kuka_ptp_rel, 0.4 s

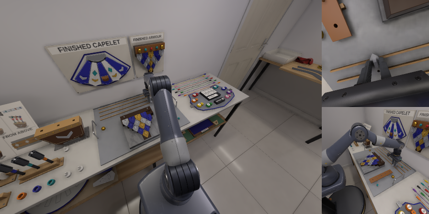R joints 13 64 43 1 73 -13, 670 -144 38, 0 1 -100, 1 100 1, 21. Torso joints 468. Base. Camera 13 114 675, 61 -33 -72, -48 -88 0

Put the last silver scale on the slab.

PTP_REL {A1 -0.05, A2 0.10, A3 0.00, A4 -0.01, A5 -0.03, A6 0.05}
GRIP(6.4)
